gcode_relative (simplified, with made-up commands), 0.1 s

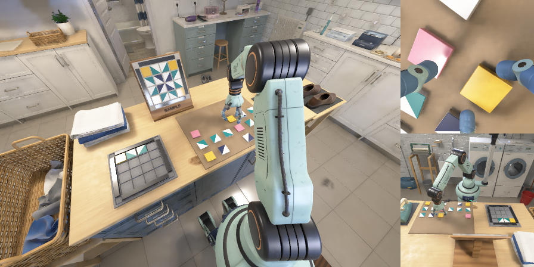R 424 -253 41, -26 0 -97, 97 -2 -26, 67, tips 0 -41 147, 36 20 146, -36 21 147. Base. Camera 41 175 601, 53 -29 -79, -48 -88 0

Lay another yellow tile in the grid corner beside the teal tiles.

G91 G1 X-0.3 Y0.1 Z-1.1 A0.0 B0.0 C0.0 S66.1
